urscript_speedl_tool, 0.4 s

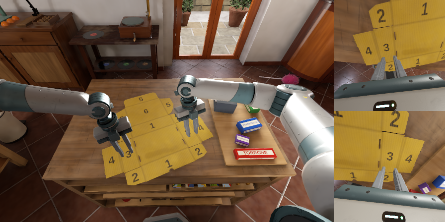R 124 630 409, 17 97 -19, 92 -9 38, 30. L -176 613 298, 18 97 -15, 92 -11 38, 30. Base. Head -9 49. Camera 687, 0 75 66, 100 0 0

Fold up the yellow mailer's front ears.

speedl(in_tool([0.003, -0.001, 0.009, 0.00, 0.00, 0.00]), a=5) # right
rq_move(195) # right
speedl(in_tool([0.003, -0.006, 0.046, 0.02, 0.00, 0.01]), a=5) # left
rq_move(196) # left
set_base([0.000, 0.000, 0.000])
set_head([0.00, 0.00])
